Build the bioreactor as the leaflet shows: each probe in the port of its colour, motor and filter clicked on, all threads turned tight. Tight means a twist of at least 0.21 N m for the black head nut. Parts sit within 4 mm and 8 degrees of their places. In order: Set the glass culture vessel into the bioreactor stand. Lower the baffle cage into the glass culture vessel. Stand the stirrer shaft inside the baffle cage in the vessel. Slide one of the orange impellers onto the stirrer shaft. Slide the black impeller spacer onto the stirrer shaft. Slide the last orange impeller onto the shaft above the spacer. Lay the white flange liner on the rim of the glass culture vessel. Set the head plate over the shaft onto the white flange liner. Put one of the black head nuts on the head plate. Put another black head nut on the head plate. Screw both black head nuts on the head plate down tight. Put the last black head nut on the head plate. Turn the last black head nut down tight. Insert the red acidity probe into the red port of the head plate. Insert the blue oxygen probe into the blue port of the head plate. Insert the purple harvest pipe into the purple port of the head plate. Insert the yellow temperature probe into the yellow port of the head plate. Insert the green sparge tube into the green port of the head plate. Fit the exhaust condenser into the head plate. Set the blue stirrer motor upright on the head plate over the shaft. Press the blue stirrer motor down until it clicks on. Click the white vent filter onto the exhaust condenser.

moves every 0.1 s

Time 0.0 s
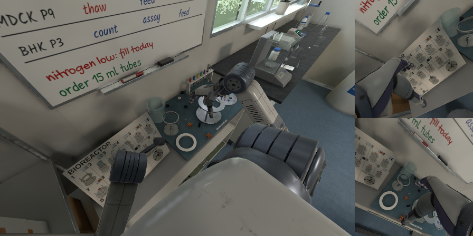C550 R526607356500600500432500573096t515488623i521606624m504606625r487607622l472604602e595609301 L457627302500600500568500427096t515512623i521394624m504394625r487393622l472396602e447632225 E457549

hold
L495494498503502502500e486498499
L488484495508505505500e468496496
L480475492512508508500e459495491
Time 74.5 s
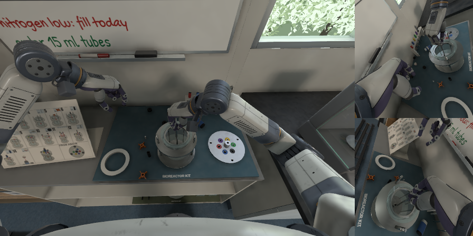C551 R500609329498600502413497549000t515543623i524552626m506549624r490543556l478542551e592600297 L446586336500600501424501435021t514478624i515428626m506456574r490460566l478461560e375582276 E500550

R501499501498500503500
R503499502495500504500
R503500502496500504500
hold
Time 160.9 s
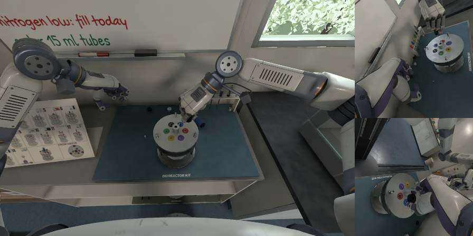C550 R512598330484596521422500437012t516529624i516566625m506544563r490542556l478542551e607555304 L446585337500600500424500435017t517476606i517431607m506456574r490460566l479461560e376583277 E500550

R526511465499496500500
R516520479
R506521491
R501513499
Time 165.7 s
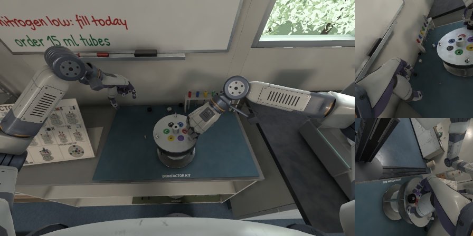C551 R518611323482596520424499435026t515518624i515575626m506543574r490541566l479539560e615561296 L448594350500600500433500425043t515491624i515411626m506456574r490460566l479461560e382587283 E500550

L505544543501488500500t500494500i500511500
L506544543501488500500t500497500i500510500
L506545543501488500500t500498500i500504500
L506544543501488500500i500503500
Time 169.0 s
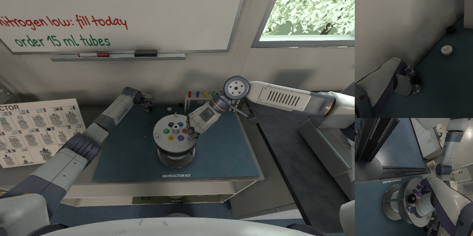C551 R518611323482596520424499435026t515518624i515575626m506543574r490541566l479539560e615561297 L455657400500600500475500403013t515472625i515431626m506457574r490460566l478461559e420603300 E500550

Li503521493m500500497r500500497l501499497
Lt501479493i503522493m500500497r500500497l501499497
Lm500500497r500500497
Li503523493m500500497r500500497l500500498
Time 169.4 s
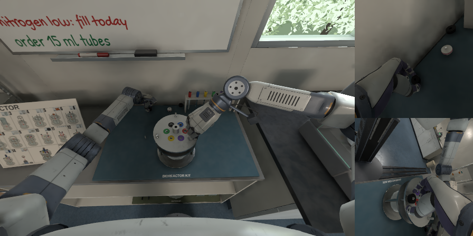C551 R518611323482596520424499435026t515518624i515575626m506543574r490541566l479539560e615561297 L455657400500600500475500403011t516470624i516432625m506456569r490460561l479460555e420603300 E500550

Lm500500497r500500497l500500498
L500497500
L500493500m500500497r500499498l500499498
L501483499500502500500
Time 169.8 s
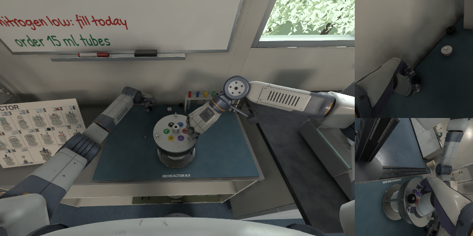C551 R518611323482596520424499435026t515518624i515575626m506543574r490541566l479539560e615561297 L455656400500600500475500403011t516470624i516432626m506456566r490460558l479460553e420603300 E500550

L502473495500505500500
L503467491500511500500m500499498r499499499l500499499
L504469486500516500500
L506473483500520500500
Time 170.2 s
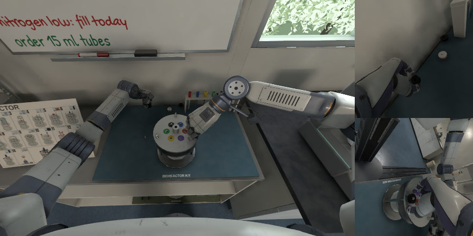C551 R518611323482596520424499435026t515518624i515575626m506543574r490541566l479539560e615561297 L456645397500600500464500407012t516470624i516432626m506455563r490459557l478459551e415601300 E500550

L507477481500521500500r500499499
L507480481500521500500
L507480480499521500500
L507480479499522500500
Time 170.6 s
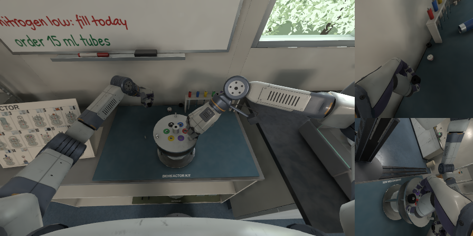C551 R518611323482596520424499435026t515518624i515575626m506543574r490541566l479539560e615561297 L459638391500600501442500418012t516470624i516432626m506455563r490458556l478459551e409599298 E500550

L507479479499522500500
L507481478500521500500e489492500
L508480477500521500500
L508480476500521500500
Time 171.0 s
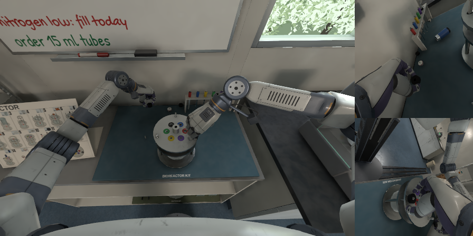C551 R518611323482596520424499435026t515518624i515575626m506543574r490541566l479539560e615561297 L462629382499600501419500441012t516470624i516432626m506455563r490458556l478459551e405596298 E500550

L508479475499521499500
L508480474499521500500
L508480473499521500500
L509480472499521500500
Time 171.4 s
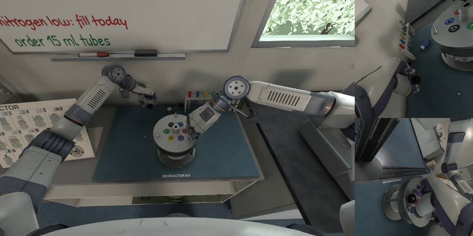C551 R518611323482596520424499435026t515518624i515575626m506543574r490541566l479539560e615561297 L465621372499600501406500465012t516470624i516432626m506455563r490458556l478459551e403594298 E500550

L509480471499522500500
L510480470500522500500
L510480469500521500500
L510480467499521500500
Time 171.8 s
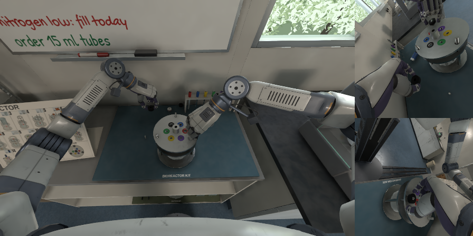C551 R518611323482596520424499435026t515518624i515575626m506543574r490541566l479539560e615561297 L468614362500600501400500490012t516470624i516432626m506455563r490458556l478459551e402592298 E500550

L510480466499521500500
L510481466499521500500
L511480464499521500500
L511480463499521500500
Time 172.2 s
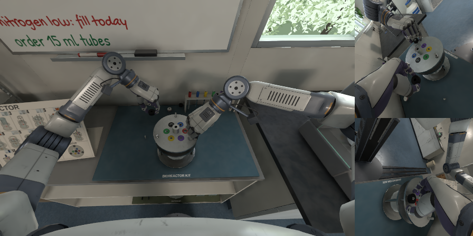C551 R518611323482596520424499435026t515518624i515575626m506543574r490541566l479539560e615561297 L472606347500600501402500521012t516470624i516432626m506455563r490458556l478459551e402591299 E500550

L512480462499521500500
L511481462500521500500e501490506
L512480462499522500500e498484508
L510488464499520500500e496483506
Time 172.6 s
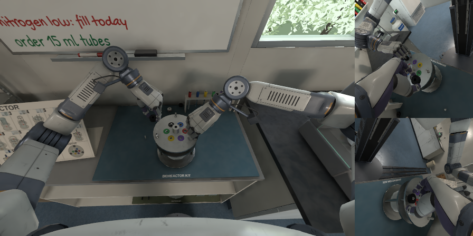C551 R518611323482596520424499435026t515518624i515575626m506543574r490541566l479539560e615561297 L477598332500600501412499548012t516470624i516432626m506455563r490458556l478459551e402587302 E500550

L509501468499518500500e495489503
L506516477499512500500e495499497
L504525488500507500500
L502523496
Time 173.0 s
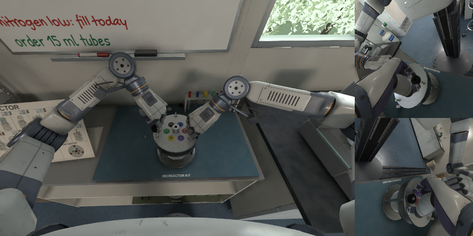C550 R518611323482596520424499435026t515518624i515575626m506543574r490541566l479539560e615561297 L479602323499600500422499563012t516470624i516432626m506455563r490458556l478459551e401586301 E500550

L500513500
hold
L500500500
hold
L500501500
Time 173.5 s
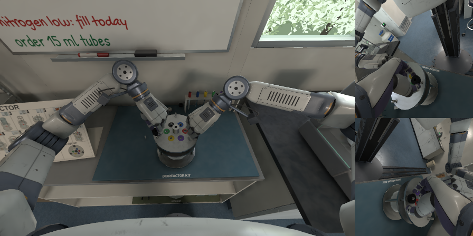C551 R518611323482596520424499435026t515518624i515575626m506543574r490541566l479539560e615561297 L480605323500600501423499563012t516470624i516432626m506455563r490458556l478459551e401588300 E500550

L500503501499500498500
L500506501498500497500
L500508501
L500510500
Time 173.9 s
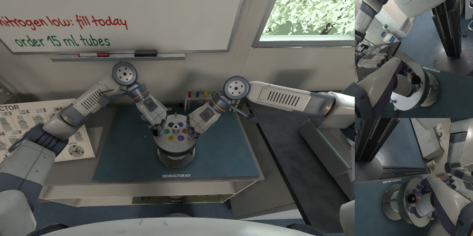C551 R518611323482596520424499435026t515518624i515575626m506543574r490541566l479539560e615561297 L480607323502600499423503563012t516470624i516432626m506455563r490458556l478459551e400589299 E500550

L500511500
L500512500
L500509500
hold
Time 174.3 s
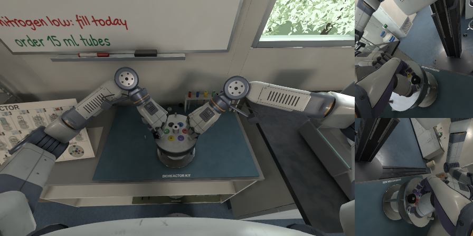C551 R518611323482596520424499435026t515518624i515575626m506543574r490541566l479539560e615561297 L480611323502600499423503563012t516471624i516432626m506455563r490458556l478459551e400591298 E500550

L500501500
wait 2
Lt500490497i501512497
Lt500499500i500500501
Lt500502500i500498500
Lt500504500i500496500
Lt499510500i500492499m500501503r500501502l500501501
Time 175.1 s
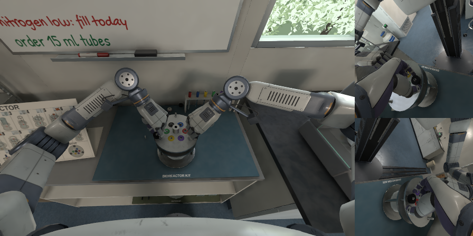C551 R518611323482596520424499435026t515518624i515575626m506543574r490541566l479539560e615561297 L480611323502600499423502563017t516474624i516429626m506455563r490458556l478459551e400591298 E500550

Li500492500m500500506l500501504
Li500497500m500500506r500501506l500501503
Lt500502500m500500506r500501504l501501506
Lm500501505l501501504
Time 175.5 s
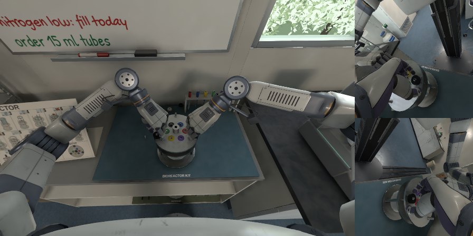C551 R518611323482596520424499435026t515518624i515575626m506543574r490541566l479539560e615561297 L480612323502600499423503563027t515482625i516424626m506456570r490460561l478460555e400591298 E500550

Lm500501504r500500502l501501504
Lr500500502l500500502
Lr500500502
Lr500500502l500500501
R500500500499501500500 L500500500500499499500r500500502
R501501501496506502500 L499500500499493497500
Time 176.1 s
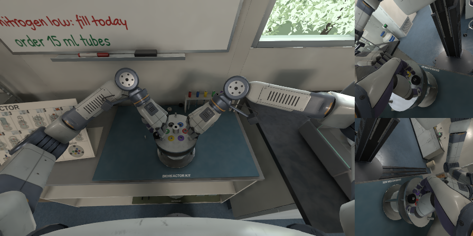C551 R518611323482596519424499435026t515518624i515575626m506543574r490541566l479539560e615561297 L480612323503600499422503563026t515482625i516424626m506457574r490460565l478461560e400591298 E500550

R501501501492512504500 L498501500497487494500
R501502501489516506500 L497502500496483491500
R501501501488517507500 L498502500496482490500
R502502501489516507500 L498502500496482490500
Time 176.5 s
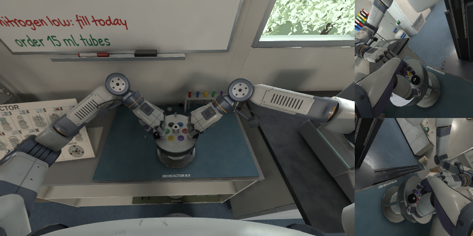C551 R518612323478597511414486451026t515518624i515575626m506543574r490541566l479539560e618564293 L479612323513599496412513546026t515482625i516424626m506457574r490460566l479461560e394594291 E500550

R502502502489516506500 L498502500496482491500
R501503501489516506500 L498502500496482491500
R501502501488517506500 L498502500497482491500
R501503501488517506500e510504487 L497502499497482491500
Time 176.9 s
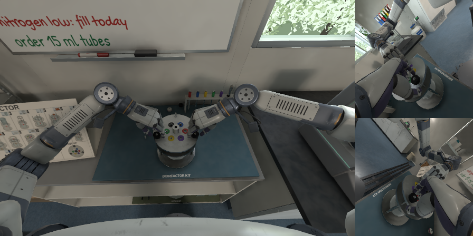C551 R518613323472596501407473473026t515518624i515575626m506543574r490541566l479539560e622566288 L479613323526597496406526523026t515482625i516424626m506457574r490460566l479461560e388597282 E500550

R503502502489516506500 L496502498496483491500
R508502507493510504500 L491502494497488494500
R514501512497505502500 L485501491
R516500514 L482501490
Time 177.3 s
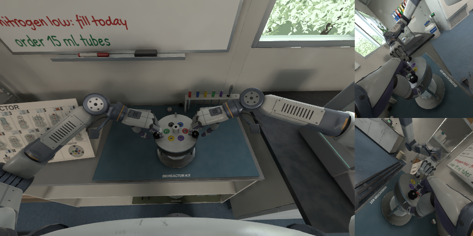C550 R520613325466594496406466491027t515518624i515578626m506543574r490541566l479539560e624568285 L476613321534594498406534507028t515482625i515422626m506457574r490460566l479461560e382598272 E500550

R517501511 L482501493
R517500504i501493499 L483500499i500507499
R517500497i501492499 L484500506i499509499
R514500491i502491499 L487500512i498510499
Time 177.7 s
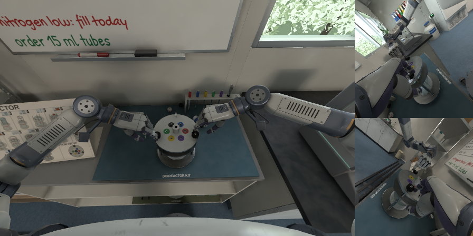C550 R527613328466594497406466492027t515518624i513579625m506543574r490541566l479539560e626567282 L470613319534594497406535507029t515482625i517420626m506457574r490460566l479461560e378596268 E500550

R510501486 L491500518i498510499
R503501481i502495500e507495490 L498500521i498506499
R498502481 L505500517i499499500
R492500486i500502501 L510500511i499496500
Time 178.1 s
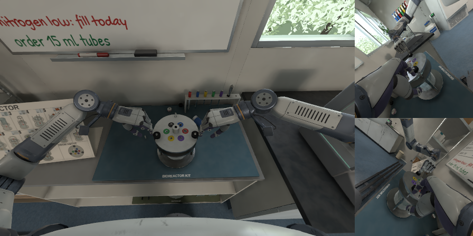C551 R529613322466594496406466491024t515518624i516571625m506543574r490541566l479539560e629566277 L469613325534594497406534507024t515482625i515430625m507457574r490460566l479461560e380596271 E500550

R488500490i500504501 L514500507
R484500496 L516501501i500494501e506501509
R483501502i499509501 L516500495i500493501
R485501509i498511501 L512500488i500492501
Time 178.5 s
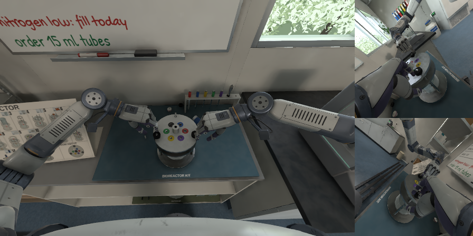C551 R524613320466594496406466491023t515519624i517569625m506543574r490541566l479539560e628567280 L474613327534594498406534506024t515482625i514428625m507457574r490460566l479461560e383597275 E500550

R489500515i497510500 L508500483i501493501
R496499519i497508500 L502500481
R502499519i497501500 L495501483i502501500
R508500516i498498500 L489501487i502504500
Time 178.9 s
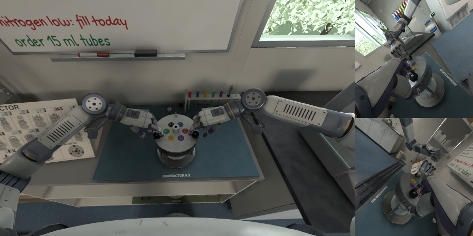C551 R521614325466594496406466491030t515519624i514583626m506543574r490541566l479539560e625568284 L476613321534594497406534506030t515482625i514417626m507457574r490460566l479461560e381597272 E500550

R513500511i499494500 L485500492i502506500
R515500504i501494499 L484500498i501508500
R516500498i502492499e508494490 L483500504i500511499
R514501491i502491499 L486501511i499512499
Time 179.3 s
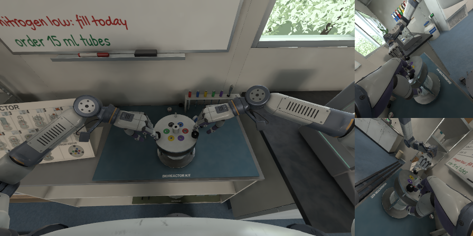C550 R526614328466594497406466491028t515518624i513581625m506543574r490541566l479539560e626567282 L471613319534594497406534507030t515482625i518417626m507457574r490460566l479461560e378595268 E500550

R510501485i502492500 L490500517i499512499
R503501480i502493500 L497501521i497512498
R497503481 L505502519
R492501487 L511501513i498498500
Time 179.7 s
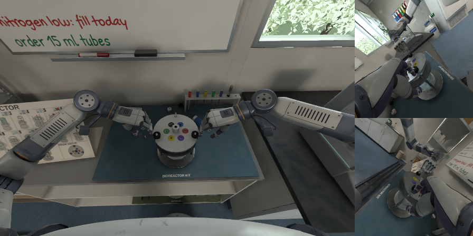C551 R529614322466594497406466491024t515518624i515571625m506543574r490541566l479539560e629566278 L469613325534594497406535507023t515482625i517431624m507457574r490460566l479461560e380596271 E500550

R488500490i501501501 L513500507i498495501
R484500496i500504501 L515500500i498492502
R483500501i500508501 L515500494i499492501
R485501509i499510501 L512501488i500491501
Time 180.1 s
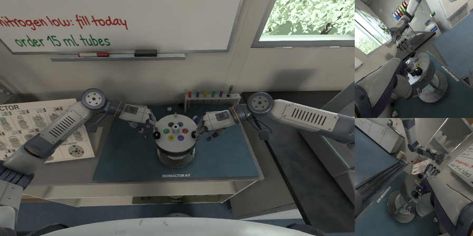C550 R525614320466594496406466491022t515519624i517567625m506543574r490541566l479539560e628567280 L473613327534594498406534506023t515482625i514430625m507457574r490460566l479461560e383597275 E500550

R489500515i498510501 L508501483i501492501
R496499519i498509501 L502500481i501496500
R502499520i498502500 L495500483i502500500
R508500517i497499500 L489500488i502503500
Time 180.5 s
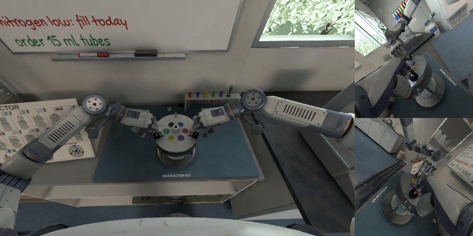C550 R521614325466594496406466490029t515519624i516582626m506543574r490541566l479539560e625568284 L476614321534594498406534506030t515482625i514417626m507457574r490460566l479461560e381598272 E500550

R513500512i497495499 L486500491i502506500
R516500505i498493499 L483500498i501509499
R517500500i500491499 L484500503i500511499
R512500497i502489499 L488500506i499512499
